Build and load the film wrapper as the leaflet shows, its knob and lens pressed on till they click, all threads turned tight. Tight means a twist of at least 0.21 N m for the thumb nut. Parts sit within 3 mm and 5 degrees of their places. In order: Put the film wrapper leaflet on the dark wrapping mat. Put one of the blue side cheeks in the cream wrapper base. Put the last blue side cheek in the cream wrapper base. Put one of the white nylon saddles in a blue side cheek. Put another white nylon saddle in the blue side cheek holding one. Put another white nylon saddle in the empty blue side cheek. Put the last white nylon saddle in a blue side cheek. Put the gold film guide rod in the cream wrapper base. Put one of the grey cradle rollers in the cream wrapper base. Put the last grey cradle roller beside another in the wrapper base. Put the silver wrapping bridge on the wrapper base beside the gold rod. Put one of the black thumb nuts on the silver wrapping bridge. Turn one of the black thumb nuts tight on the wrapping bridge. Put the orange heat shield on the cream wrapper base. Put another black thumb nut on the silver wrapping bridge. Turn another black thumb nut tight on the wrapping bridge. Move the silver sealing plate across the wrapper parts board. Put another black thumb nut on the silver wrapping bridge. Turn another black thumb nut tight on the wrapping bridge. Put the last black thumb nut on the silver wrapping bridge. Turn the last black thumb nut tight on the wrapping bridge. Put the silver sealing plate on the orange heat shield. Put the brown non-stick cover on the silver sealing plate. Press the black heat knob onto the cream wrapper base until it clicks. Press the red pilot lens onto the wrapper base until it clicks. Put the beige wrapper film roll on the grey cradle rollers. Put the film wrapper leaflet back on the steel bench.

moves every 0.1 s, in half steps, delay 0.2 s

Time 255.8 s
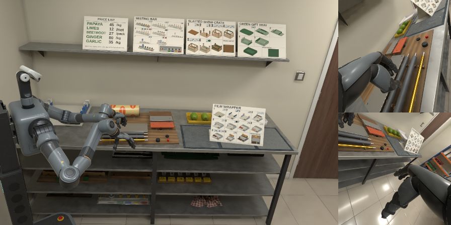C525 R439734605500600500580500560096t517487622i529606623m506607625r482607621e389718510 L423742692510599514439517422023t516473624i525434625m506433624r486433621e320730690

hold
hold
hold
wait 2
L501504498500492500500
L502510497500482500500
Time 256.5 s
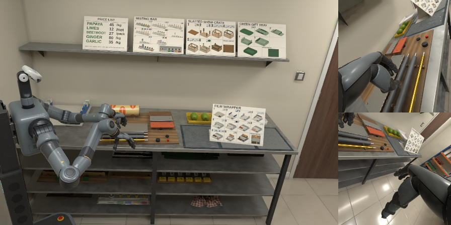C525 R439734605500600500580500560096t517487622i529606623m506607625r482607621e389718510 L423742692510599514439517422023t516473624i525434625m506433624r486433621e320730690

L502516497500472500500
L505520496500464500500
L506526495500454500500
L506528495503446500500
L506530495503444500500
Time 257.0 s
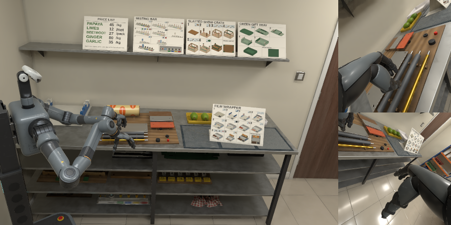C525 R439734605500600500580500560096t517487622i529606623m506607625r482607621e389718510 L424746692508599515456517412023t516473624i525434625m506433624r486433621e325730685

L506530495500446500500
L505534496500456500500
L504536495502466501500e532474469
L501532498500480500500e518480486
L500524500500492500500e505492496
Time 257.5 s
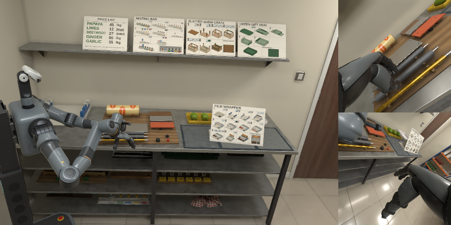C525 R439734605500600500580500560096t517487622i529606623m506607625r482607621e389718510 L426754690500599517502517401023t516473624i525434625m506433624r486433621e337726670

L499516502500498500500
hold
hold
hold
hold
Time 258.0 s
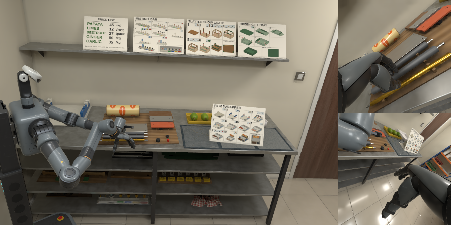C525 R439734605500600500580500560096t517487622i529606623m506607625r482607621e389718510 L426760690498598517512517402023t516473624i525434625m506433624r486433621e339723668

L497512498498502499500e494504508
L495528496e492504514
L497538498501502498500
L498540499501502498500
L498534499
L498526499
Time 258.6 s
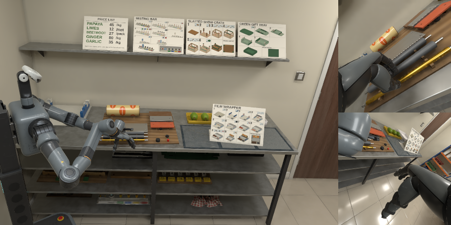C525 R439734605500600500580500560096t517487622i529606623m506607625r482607621e389718510 L425766690499598517510517402023t516473624i525434625m506433624r486433621e338724670

hold
L500506500
L500504503
hold
Lm500499501
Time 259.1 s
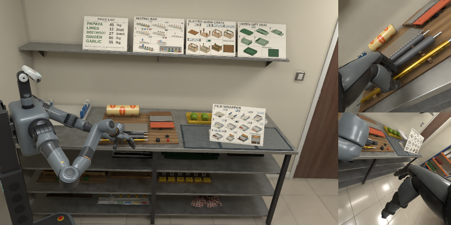C525 R439734605500600500580500560096t517487622i529606623m506607625r482607621e389718510 L425771689499598518510518402023t516473624i525434625m506434624r486433621e338726668

Lt500496500i500504500m500502501r500504500
Lt500495500i499505500m500504501r500505500
Lt500495500i499506500m500505500r500505500
L500500500t500495500i499506500m500506500r500505500
Lt500501500i499506500m500506500r500505500
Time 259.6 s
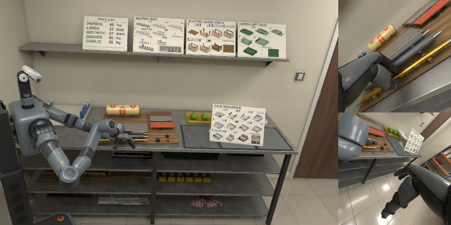C525 R439734605500600500580500560096t517487622i529606623m506607625r482607621e389718510 L425771689499598517510517402016t516470624i525437625m506437625r486437621e338726668

Lt501497499i500502499m500501499r501506500
Lt502484495i499508496m500504497
Lt503471489i499514494m500506496r500504499
Lt504466485i499517493m500509496r500506498
hold
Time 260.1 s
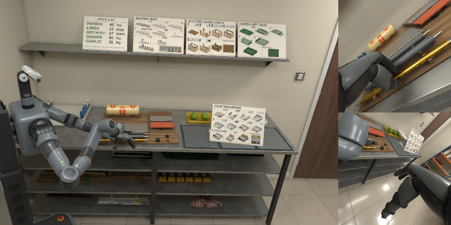C525 R439734605500600500580500560096t517487622i529606623m506607625r482607621e389718510 L425771690499599517510517402011t516469624i525441624m506441624r486442622e338726669

Li499518492m500509496
Lr501507497
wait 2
Le498508486
Le498514473
Le499516469
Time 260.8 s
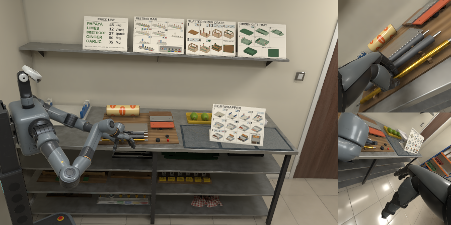C525 R439734605500600500580500560096t517487622i529606623m506607625r482607621e389718510 L425771689499598517510517402010t516467623i525441624m506441624r486441622e338726669

L501500498500500500500e500514467
Le500508474
hold
hold
L498496499
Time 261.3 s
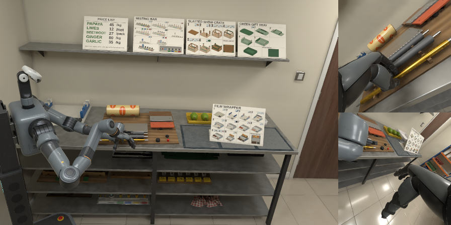C525 R439734605500600500580500560096t517487622i529606623m506607625r482607621e389718510 L425771689499599517510517402009t516467623i525441624m506441624r486441622e337729661

L500482500
L500462500e501490521
L500434500e505478539
L498414503e506468548
L493400515e506468545
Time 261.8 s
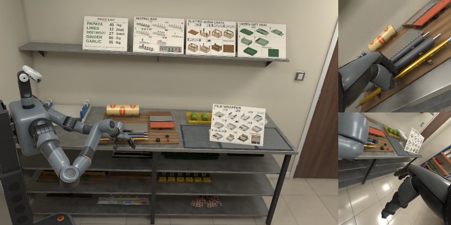C525 R439734605500600500580500560096t517487622i529606623m506607625r482607621e389718510 L425768689499599517510517402009t516467623i525441624m506441624r486442621e337729663

L487400530e501474541
L473426558e485488549
L463456585e470500558
L456482600e459508560
L455494601e457512553
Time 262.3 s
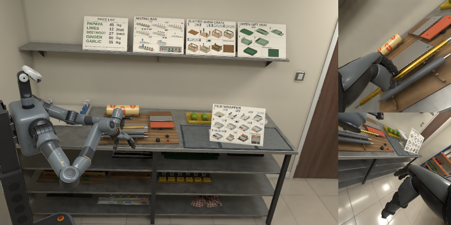C525 R439734605500600500580500560096t517487622i529606623m506607625r482607621e389718510 L422745696499599517510517402009t516467623i525441624m506441624r486442621e337722675

L453498600e455514546
L450496598500502500500
L447496595
L442498594
L439498592
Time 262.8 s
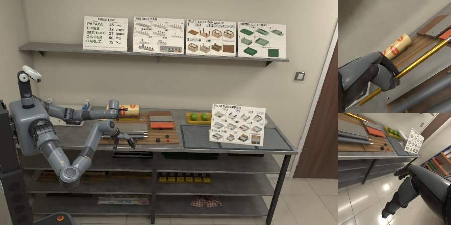C525 R439734605500600500580500560096t517487622i529606623m506607625r482607621e389718510 L410743724499599517509517402009t516467623i525441624m506441624r486442621e325725690

L435498588
L430498585e438502538
L427496582502500501500
L422496579
L417498575
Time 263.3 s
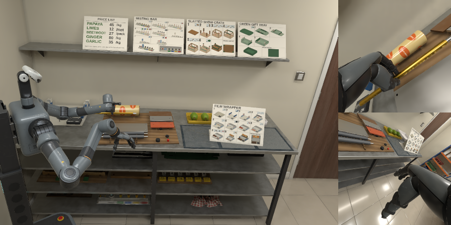C525 R439734605500600500580500560096t517487622i529606623m506607625r482607621e389718510 L394743749499599517509517402009t516467623i525441624m506441624r486442621e310727700

L416498569
L414496565501502498500e427500519
L408496560e422498516
L403496557e423498511
L403498551e425498505
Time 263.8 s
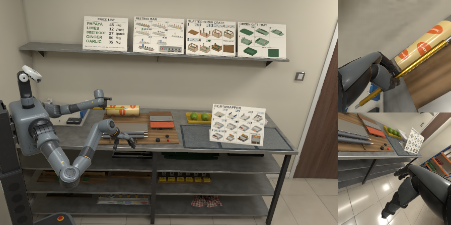C525 R439734605500600500580500560096t517487622i529606623m506607625r482607621e389718510 L372743770499599517508517402009t516467623i525441624m506441624r486442621e292728707

L401498547e425496503
L400496542
L396496536
L394496532500500503500
L392496525
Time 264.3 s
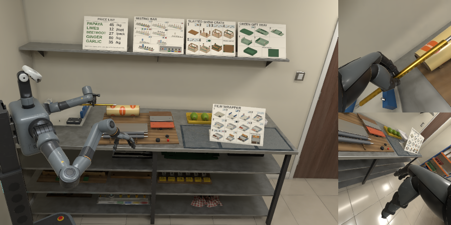C525 R439734605500600500580500560096t517487622i529606623m506607625r482607621e389718510 L345743784500599517508517402009t516467623i525441624m506441624r486442621e271727708

L391496520500500500500
L391498514i499518493m500508497r500507497
L391498507500502500500e423492466
L390496501e425492463
L391496497e433496456
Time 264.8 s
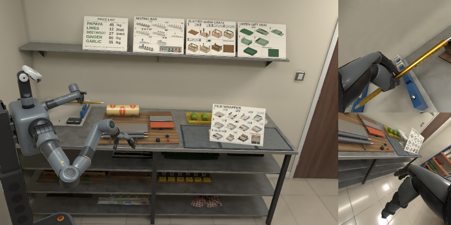C525 R439734605500600500580500560096t517487622i529606623m506607625r482607621e389718510 L316743791499599517508517402009t517467623i525441624m506441624r486442621e250727703

L391498494e439500451
L396506491e446502449
L406518491e455506450
L434538494
L460552497
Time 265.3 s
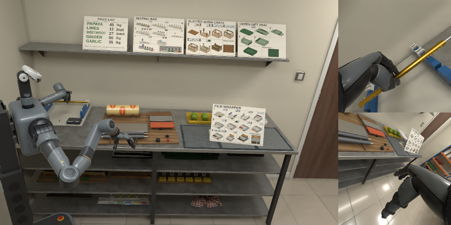C525 R439734605500600500580500560096t517487622i529606623m506607625r482607621e389718510 L286743791499598517507517402009t517467623i525441625m506441625r487443621e232726691

L483548499
L496534499
L501516498
hold
hold
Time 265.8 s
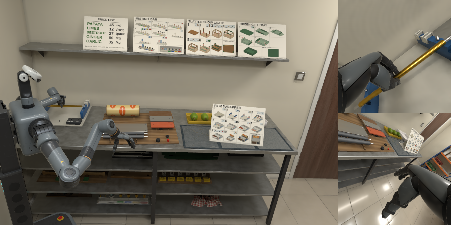C525 R439734605500600500580500560096t517487622i529606623m506607625r482607621e389718510 L276755791499598517507517402009t517467623i525441625m506441625r487443621e228729683

hold
L501498498500502500500
hold
L498496499t503469487
hold
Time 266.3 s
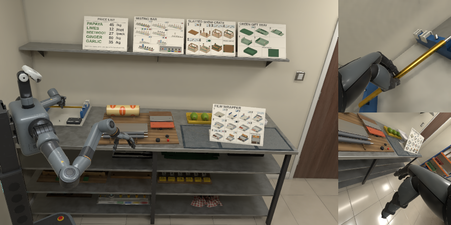C525 R439734605500600500580500560096t517487622i529606623m506607625r482607621e389718510 L276756790499599517506517402009t517467623i525441625m506441625r487443621e229730683

hold
hold
hold
L501498496
hold
hold
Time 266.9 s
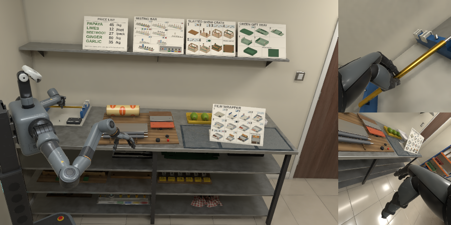C525 R439734605500600500580500560096t517487622i529606623m506607625r482607621e389718510 L276755790499599517506517402009t517467623i525441625m506441625r487443621e228730683

L500496500
hold
L500498500500502500500
L498502499500506497500
L497504498501508496500
L497504498501506496500
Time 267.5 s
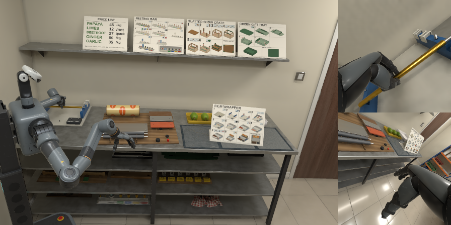C525 R439734605500600500580500560096t517487622i529606623m506607625r482607621e389718510 L276755790499599517505517402009t517467623i525441625m506441625r487443621e228730683

L500502497501504498500
hold
L500498497500502500500
hold
hold
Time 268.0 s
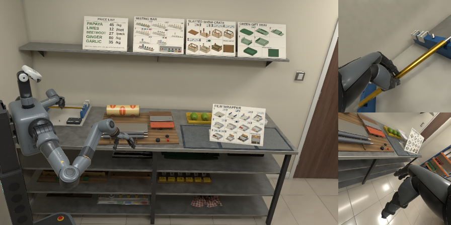C525 R439734605500600500580500560096t517487622i529606623m506607625r482607621e389718510 L276757790502598518501518402009t517467623i525441625m506441625r487443621e227730681

hold
L500504500
L498510499
L498512499
L501510498501502498500
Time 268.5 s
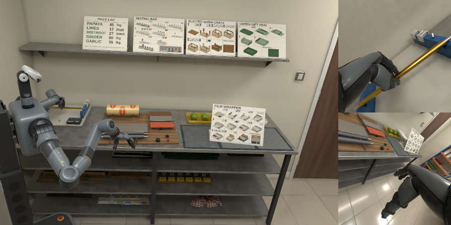C525 R439734605500600500580500560096t517487622i529606623m506607625r482607621e389718510 L275758790502598517500517402009t517467623i525441625m506441625r487443621e227730681

L501508498
L498508499498500499500
hold
hold
L500502500
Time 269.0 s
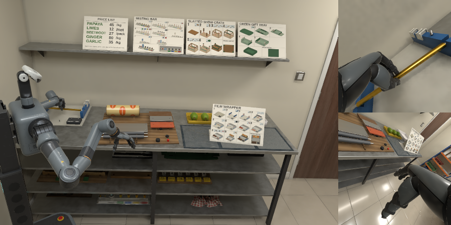C525 R439734605500600500580500560096t517487622i529606623m506607625r482607621e389718510 L275760790503598517500517402009t517467623i525441625m506441625r487443621e227731680

L502500501
L500500500
L498498499
L497496498
L498496496
hold
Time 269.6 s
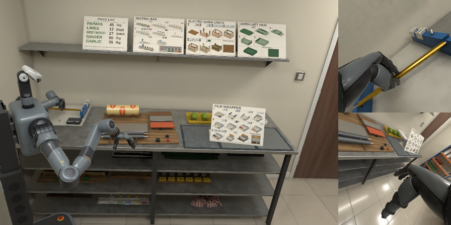C525 R439734605500600500580500560096t517487622i529606623m506607625r482607621e389718510 L275761790503599517500517401009t517467623i525441625m506441625r487443621e228731680

L499498494t502469487
L502498494
hold
L504498495
hold
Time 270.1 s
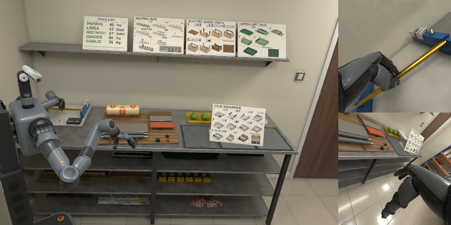C525 R439734605500600500580500560096t517487622i529606623m506607625r482607621e389718510 L275761790503598517500517401009t516467623i525440625m506441625r486443621e227731680

L505498496
hold
L504498498
L503496500
L500496500
hold
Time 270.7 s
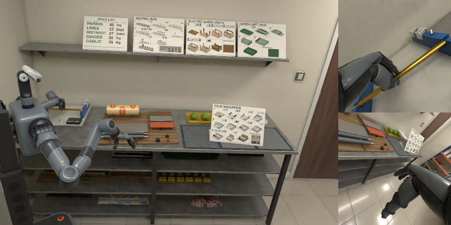C525 R439734605500600500580500560096t517487622i529606623m506607625r482607621e389718510 L276761790503598517500517401009t516467624i525441625m506441625r486442621e228731680

L498498499
L497498498
hold
L500496497
hold
hold
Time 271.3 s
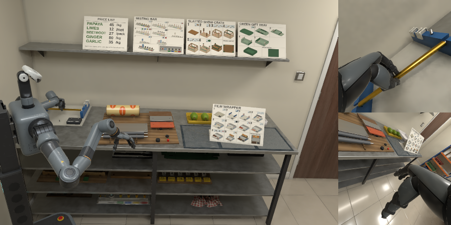C525 R439734605500600500580500560096t517487622i529606623m506607625r482607621e389718510 L275761790503598517500517401009t516467624i525441625m506441625r486443621e228731680

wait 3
L501506498
L501512498
L500508497
hold
hold
L500504497t501484494i499510496m500504498r500503499
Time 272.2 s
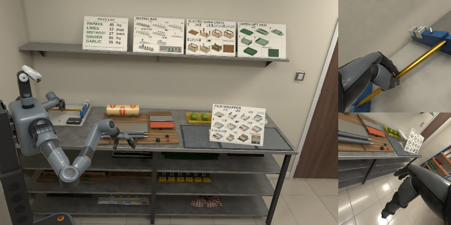C525 R439734605500600500580500560096t517487622i529606623m506607625r482607621e389718510 L275763790503598517500517402009t516467624i525440625m506441625r486443621e228732680

Lt500499500i500500501m500501500r500501500
Lt500501500i500499500m500499500r500499500
Lt500502500i500499500m500499500r500499500
Lt500502500i500499499m500498500r500498500
Lt500502500i500498500m500497500r500497500
Lt500506500i501494499m500493499r499491500
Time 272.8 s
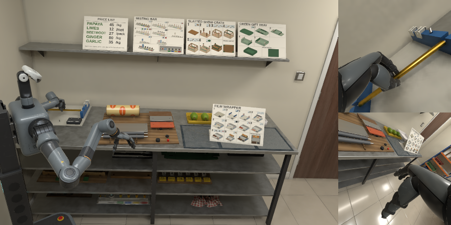C525 R439734605500600500580500560096t517487622i529606623m506607625r482607621e389718510 L275763790503598517500517402014t516469624i525438626m506439625r486441621e228732679

L500500500t500505500i501494499r499492499
Lt500503500i500496499m500497500r500495500
Li500499500r500499500
L500498500i500501500m500501500
hold
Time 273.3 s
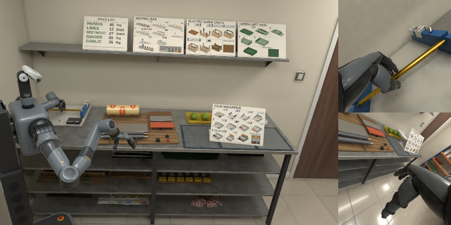C525 R439734605500600500580500560096t517487622i529606623m506607625r482607621e389718510 L275763790503598517500517401025t516474624i525432625m506433625r486432621e228732679

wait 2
E508500
E531500
E564500
E596500
E616500
E618500
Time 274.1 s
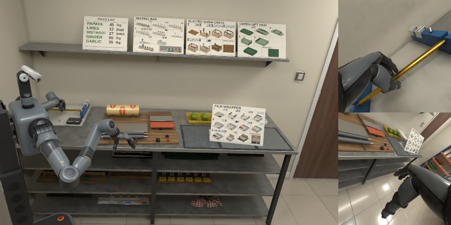C525 R439734605500600500580500560096t517487622i529606623m506607625r482607621e389718510 L275763790503598517500517401025t516474624i525432624m506433624r486432621e228732679

E603500
E571500
hold
hold
hold
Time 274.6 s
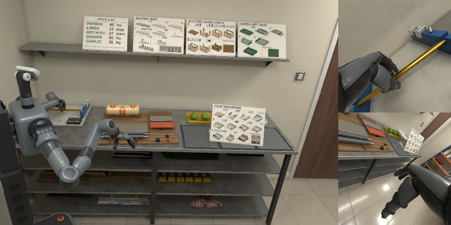C525 R439734605500600500580500560096t517487622i529606623m506607625r482607621e389718510 L275763790503598517500517401025t516474624i525432624m506433624r486432621e228732679

hold
hold
hold
L500496500m500499500
L500482500t500505500i500495500m500494500r500495500e493488505
L502462500
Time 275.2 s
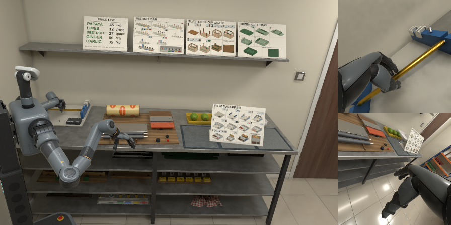C525 R439734605500600500580500560096t517487622i529606623m506607625r482607621e389718510 L275763790503598517500517401025t516474624i525432624m506433624r486432621e228732679

L507438503
L520422507
L552424519502498502500
L587442533
L610468543504498501500e561480576
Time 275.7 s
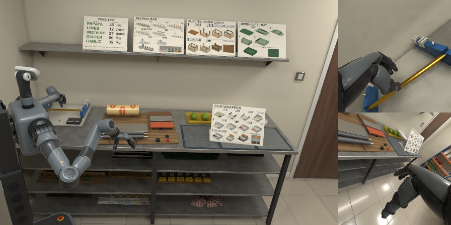C525 R438734605500600500580500560096t517487622i529606623m506607625r482607621e389718510 L278749791503598518500518402035t516479624i526428624m506427624r485427621e227728683

L618490545
L621498539504498499500
L624500532506498499500
L626502521506498501500
L628502511506498501500
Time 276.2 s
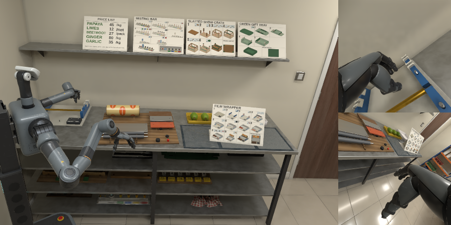C525 R439734605500600500580500560096t517487622i529606623m506607625r482607621e389718510 L309742801502598520502520402035t516479624i526428624m506427624r485427621e245724702

L630502500504498499500
L630502490504498499500
L629500480506498499500
L627500470e593494505
L623500461504498501500e589492500
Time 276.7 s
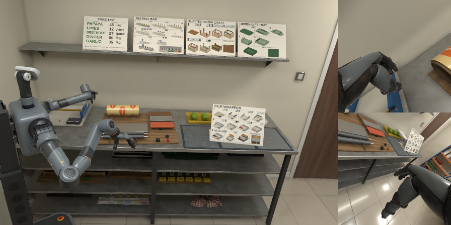C525 R439734605500600500580500560096t517487622i529606623m506607625r482607621e389718510 L344743802501597524504524403035t516479624i526428624m506427624r485427621e272724711

L618500454504498501500
L616500444504498499500
L612500434504498499500
L604500424504498501500
L598500417504498501500
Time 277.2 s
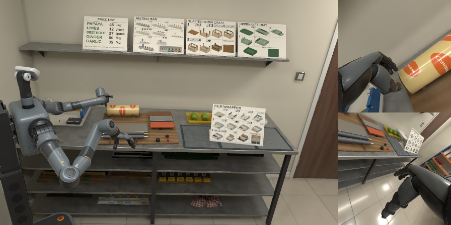C525 R439734605500600500580500560096t517487622i529606623m506607625r482607621e389718510 L377742789500596528506528404035t516479624i526428624m506427624r485427621e298723709

L591500410504498499500
L584500405504498499500e559494467
L577500398504498501500e555494465
L572500393
L565500388502500502500
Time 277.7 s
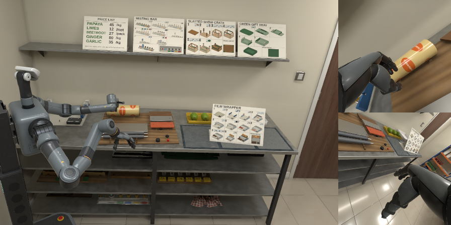C525 R439734605500600500580500560096t517487622i529606623m506607625r482607621e389718510 L402742764498595532508532405035t516479624i526428624m506427624r485427621e317722700

L556500384502498502500
L547500379502498502500
L538500377504498501500
L534500378
L532502378502498502500e535496447
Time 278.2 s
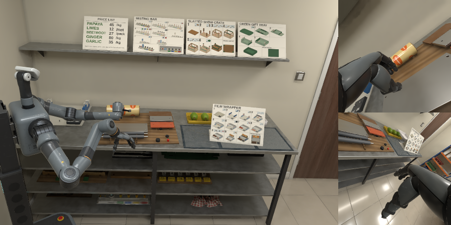C525 R439734605500600500580500560096t517487622i529606623m506607625r482607621e389718510 L417743733497594535509535407035t516479624i526428624m506427624r485427621e330722687

L527518385502498502500
L524540398502498502500
L514558434e513504461
L507568470e504500487
L501558494
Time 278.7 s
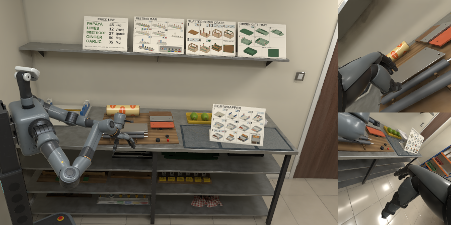C525 R439734605500600500580500560096t517487622i529606623m506607625r482607621e389718510 L424748702496593537510538408035t516479624i526428624m506427624r485427621e338723672

L500538500e500502500
L500518500
hold
hold
hold
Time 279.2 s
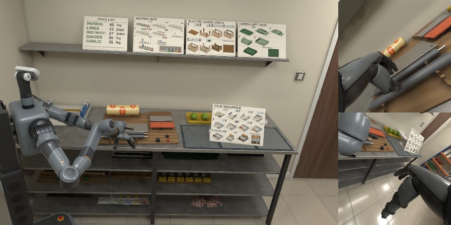C525 R439734605500600500580500560096t517487622i529606623m506607625r482607621e389718510 L424759700496593537511538408035t516479624i526428624m506427624r485427621e339724670

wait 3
L500500500
hold
hold
L500516502
L501530504
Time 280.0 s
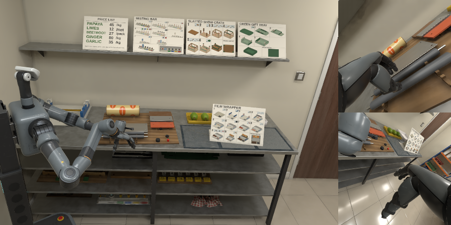C525 R439734605500600500580500560096t517487622i529606623m506607625r482607621e389718510 L424759700496593537511537408035t516479624i526428624m506427624r485427621e339724670

L501540504e497502494
L498542502502502498500e498502502
L498536502e498502502
L498526500e502500498
L502512498e504498497
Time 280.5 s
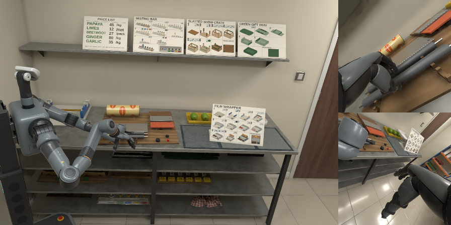C525 R439734605500600500580500560096t517487622i529606623m506607625r482607621e389718510 L424768701496592538510538408035t516479624i526428624m506427624r485427621e339724669

hold
L500500500
hold
Lt501496500i500502500m500503500r500503500
Lt501493500i500504500m500505500r500505500
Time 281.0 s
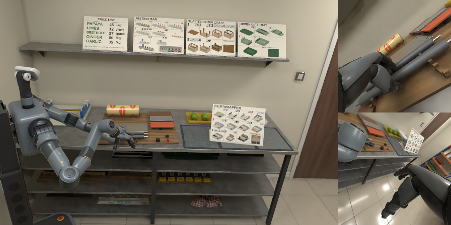C525 R439734605500600500580500560096t517487622i529606623m506607625r482607621e389718510 L425771701497593538510538408035t516479624i526428624m506427624r485427621e339724668

Lr500505500
Lt500498500i500504500m500505500r500505500
Lt500501500i500504500m500505500r500505500
Li500504500m500505500r500503500
Li500504500m500499500r500500499
